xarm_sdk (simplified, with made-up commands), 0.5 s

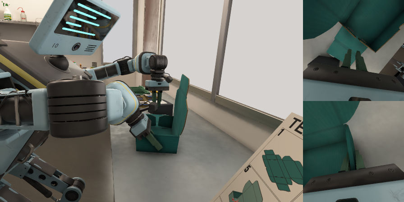R 551 -110 30, 66 -3 -75, -6 -100 0, 14. L 552 156 109, 1 -6 -100, -92 -39 1, 14. Base. Camera 497 -709 351, 3 97 -25, 100 -2 5
right.set_servo_cartesian([550.9, -109.6, 29.7, -179.8, -41.6, -3.3])
right.set_gripper_position(105)
left.set_servo_cartesian([551.7, 156.4, 108.7, 179.3, -3.8, -67.2])
left.set_gripper_position(111)
base.move(0.0, 0.0, 0.0)

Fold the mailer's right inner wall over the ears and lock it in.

right.set_servo_cartesian([553.4, -112.1, 32.3, -180.5, -43.1, -2.9])
left.set_servo_cartesian([581.4, 212.8, 108.7, 175.3, -2.3, -27.8])
base.move(-0.1, 0.0, 0.0)
